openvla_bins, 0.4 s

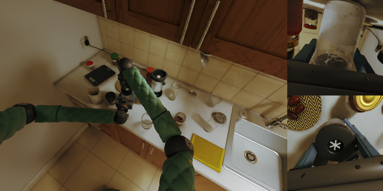R -113 -42 894, -5 60 80, 76 54 -36, 87. L -115 -12 940, 13 -70 71, -99 -14 4, 81. Base. Camera 832, 5 -60 -80

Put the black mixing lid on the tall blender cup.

128 128 129 123 172 188 179 128 128 128 128 128 128 164 128 128 128
